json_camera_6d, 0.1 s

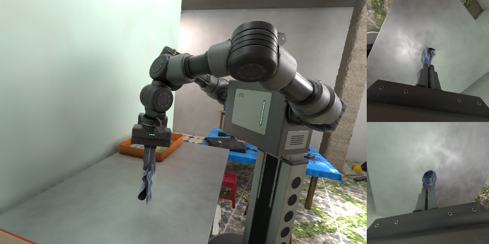R -133 90 789, -14 97 21, 98 11 16, 3. L -108 133 597, -15 97 20, -98 -12 -16, 3. Base. Camera 452, 8 -97 -21
{"right": {"position": [-0.133, 0.090, 0.789], "rotation": [-0.130, -0.227, 0.965, 0.981, 0.112, 0.159], "gripper": 0.003}, "left": {"position": [-0.108, 0.133, 0.597], "rotation": [0.130, 0.221, -0.967, -0.980, -0.121, -0.160], "gripper": 0.003}, "base": [0.000, 0.000, 0.000]}

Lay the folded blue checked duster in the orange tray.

{"right": {"position": [-0.151, 0.081, 0.791], "rotation": [-0.216, -0.230, 0.949, 0.966, 0.092, 0.242], "gripper": 0.001}, "left": {"position": [-0.108, 0.125, 0.602], "rotation": [0.207, 0.226, -0.952, -0.968, -0.095, -0.233], "gripper": 0.004}, "base": [0.000, 0.000, 0.000]}
